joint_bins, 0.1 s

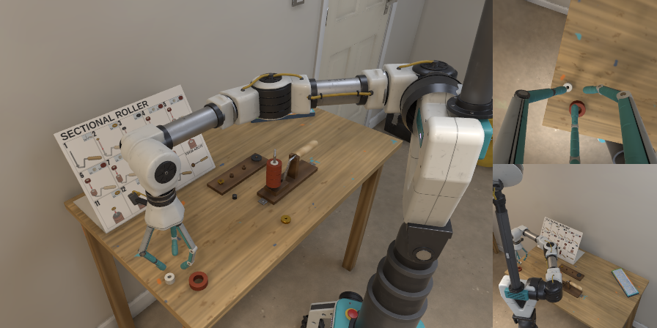R joints 91 -11 -89 48 -94 89 9, 568 228 839, -1 -1 -100, -63 -77 1, 40, tips 0 -27 199, 22 13 199, -23 13 199. Torso joints 285. Base. Camera 240 731 1555, 23 -77 -59, -96 -29 1

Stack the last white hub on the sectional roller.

127 125 128 123 128 127 126 59 128 128 128 128 128 128 128 128 128 128 128 128 128
